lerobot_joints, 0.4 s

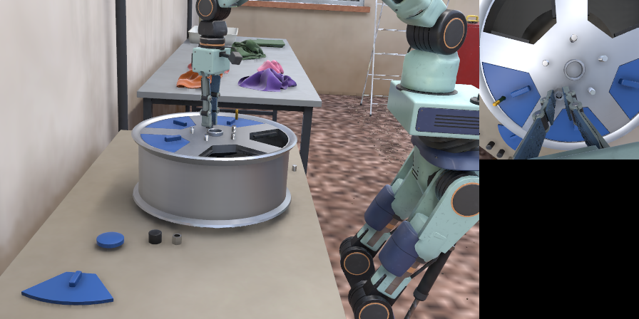R joints -35 54 -50 90 48 59 172, 580 23 208, 0 1 -100, 38 92 1, 18. Torso joints 385. Base. Camera 432 1375 567, 4 -94 -33, -100 -6 5
{"j1.pos": -34.5, "j2.pos": 54.3, "j3.pos": -50.0, "j4.pos": 90.3, "j5.pos": 47.6, "j6.pos": 58.6, "j7.pos": 172.4, "grip.pos": 13, "t1.pos": 384.9, "forward.pos": 0.0, "left.pos": 0.0, "turn_left.pos": 0.0}

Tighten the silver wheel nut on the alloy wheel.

{"j1.pos": -44.8, "j2.pos": 70.8, "j3.pos": -74.2, "j4.pos": 90.3, "j5.pos": 69.6, "j6.pos": 74.5, "j7.pos": 172.3, "grip.pos": 0, "t1.pos": 386.2, "forward.pos": -0.1, "left.pos": 0.0, "turn_left.pos": 0.0}
